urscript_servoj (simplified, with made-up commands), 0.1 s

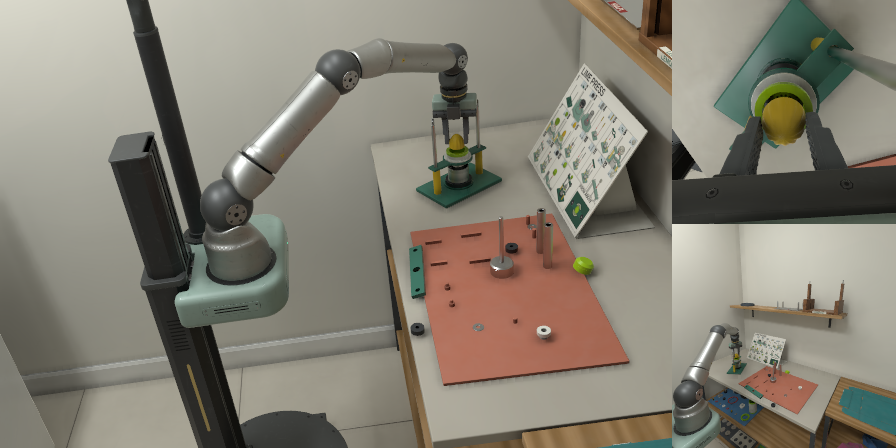R joints -27 51 10 59 -8 70 -39, 613 351 150, 1 0 -100, 97 -26 0, 38. Torso joints 551. Base. Camera 310 -1445 1086, -2 84 -54, 99 -6 -13
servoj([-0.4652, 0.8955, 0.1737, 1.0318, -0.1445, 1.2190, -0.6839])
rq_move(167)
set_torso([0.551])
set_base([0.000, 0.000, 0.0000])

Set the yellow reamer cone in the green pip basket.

servoj([-0.4664, 0.9058, 0.1727, 1.0266, -0.1455, 1.2204, -0.6836])
rq_move(189)
